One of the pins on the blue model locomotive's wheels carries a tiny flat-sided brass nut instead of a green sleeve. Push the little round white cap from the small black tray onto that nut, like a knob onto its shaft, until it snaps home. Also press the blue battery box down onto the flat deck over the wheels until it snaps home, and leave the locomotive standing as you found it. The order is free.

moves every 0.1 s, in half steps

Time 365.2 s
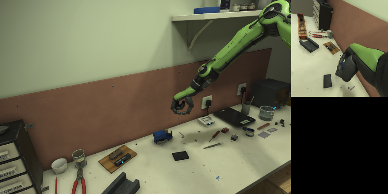C523 R533599429494598479406501534000t518536606i519554608m506543568r490541560e609502415

hold
hold
hold
R501504503506498502500
R506508506511496504500
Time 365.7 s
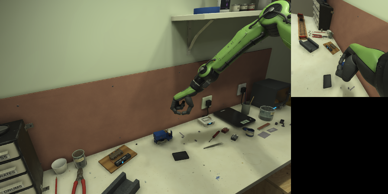C523 R533599430493598481406500533000t518536606i519554608m506543568r490541560e609502415

R519512508515494511500
R529510509519492519500
R539510510520492525500
R541510510516492530500
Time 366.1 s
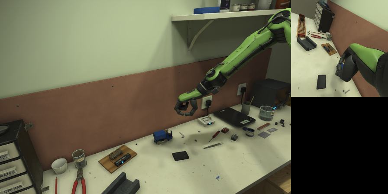C523 R538602432482598493405485528000t518536606i519554608m506543568r490541560e623510419

R535512509515494532500
R525514508517496533500
R515516507520498531500
R508520507520502531500
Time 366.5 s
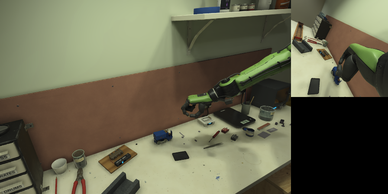C523 R543604434460592504411460521000t518536606i519554608m506543568r490541560e647535419

R502524507522504530500
R497528510523506526500
R490530512527508521500
R484532512528510517500
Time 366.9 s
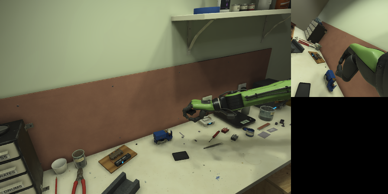C523 R542609437444580520421441516000t518536606i519554608m506543568r490541560e657566411

R478536510527512513500
R474538509529514509500
R472538510530512503500
R470540510530512497500
